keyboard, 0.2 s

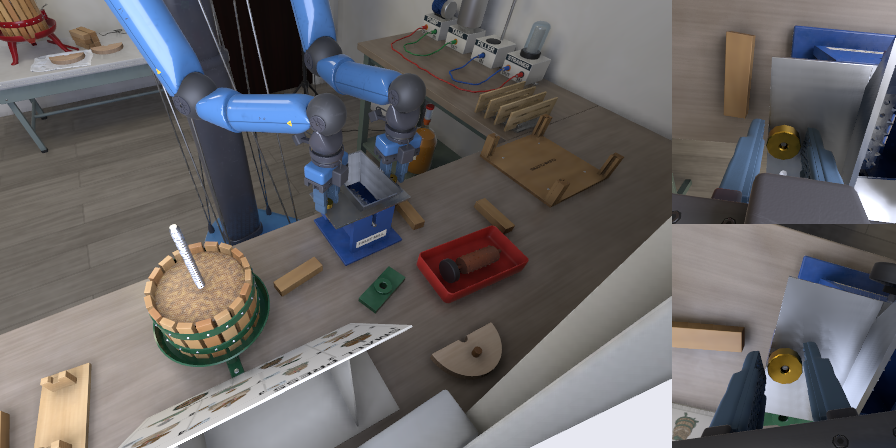R -9 564 587, 1 100 0, 58 0 82, 34. L 152 565 679, 0 100 0, -91 0 -40, 34. Base. Camera 718, 2 74 68, 100 -2 0

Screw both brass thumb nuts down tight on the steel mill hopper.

R> w1 q24 L> q24
